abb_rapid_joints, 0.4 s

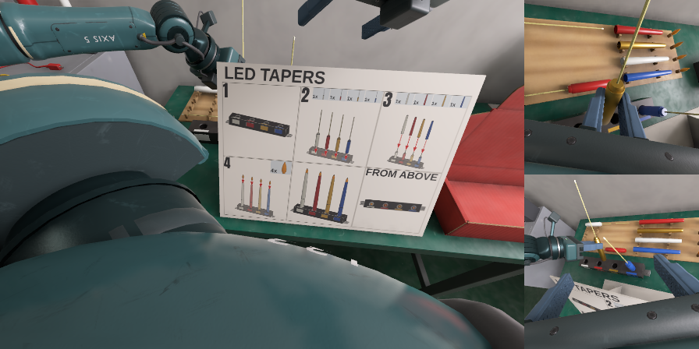R joints 140 -6 -119 80 -12 28 -7, 422 241 321, 17 75 -64, 88 -41 -25, 110. L joints 64 109 -67 124 -94 45 42, 402 457 137, 64 -5 -77, 27 -92 28, 19. Torso joints 259. Base. Head 46 52. Camera 82 54 430, 43 45 -78, 72 -70 0
T_ROB_R: MoveAbsJ [140.3,-6.5,-118.7,80.2,-11.7,28.1,-7.3], vmax, fine, tool0;
T_ROB_R: g_MoveTo 110.0;
T_ROB_L: MoveAbsJ [63.6,109.4,-67.2,123.5,-94.3,44.6,41.8], vmax, fine, tool0;
T_ROB_L: g_MoveTo 19.4;
Set_torso [258.6];
Set_base [0.0,0.0,0.0];
Set_head [45.9,51.6];

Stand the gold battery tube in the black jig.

T_ROB_L: MoveAbsJ [65.8,115.1,-74.4,127.1,-89.7,30.5,20.2], vmax, fine, tool0;
T_ROB_L: g_MoveTo 0.4;
